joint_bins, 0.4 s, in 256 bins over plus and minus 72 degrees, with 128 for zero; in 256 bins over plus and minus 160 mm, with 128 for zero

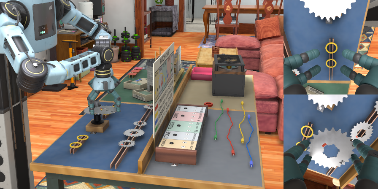R joints 42 35 -62 110 -128 98 -147, 404 -116 958, 1 0 -100, 88 48 1, 87, tips 18 -51 131, 19 52 131, -19 53 131, -19 -52 132. L joints 42 49 -74 127 -127 90 -107, 321 139 942, 0 -1 -100, -100 0 0, 38, tips 19 27 111, 19 -27 111, -19 -27 112, -19 27 111. Torso joints 826. Base. Camera 899 -1581 1482, -22 93 -29, 97 23 -1

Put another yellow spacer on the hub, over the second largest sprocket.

141 110 105 129 130 126 134 165 128 128 128 128 128 128 128 128 128 128 128 128 119 146 126 120 125 105 112 86 128 128 128 128 128 128 128 128 128 128 128 128 128 128 128 128
